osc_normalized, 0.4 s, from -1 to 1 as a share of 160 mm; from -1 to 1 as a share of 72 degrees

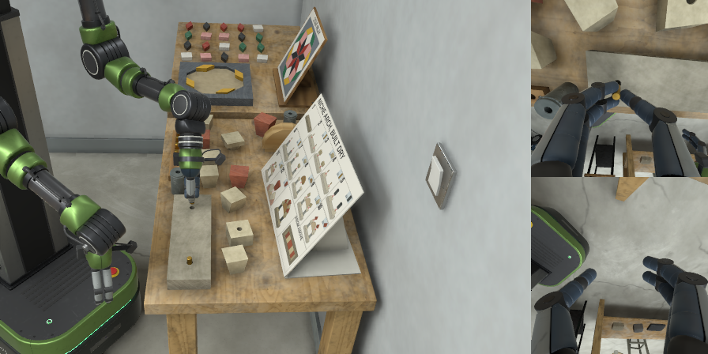R 518 -175 734, 0 -10 -99, 84 -54 6, 65, tips 0 -42 145, 12 40 146, -12 40 146. L 548 120 841, 0 1 -100, 63 -78 -1, 0, tips 0 9 145, 12 -10 147, -12 -7 147. Base. Camera 1279 -694 1772, -42 66 -62, 82 57 7

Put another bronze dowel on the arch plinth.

[0.000, 0.000, 0.000, 0.000, 0.000, 0.000, -0.03, 0.000, 0.000, 0.000, 0.000, 0.000, 0.000, 0.000, 0.000, 0.000, -0.005, 0.003, -0.002, 0.000, 0.000, 0.000, 1.00, 0.000, 0.000, 0.000, 0.000, 0.000, 0.000, 0.000, 0.000, 0.000, 0.000, 0.000, 0.000]
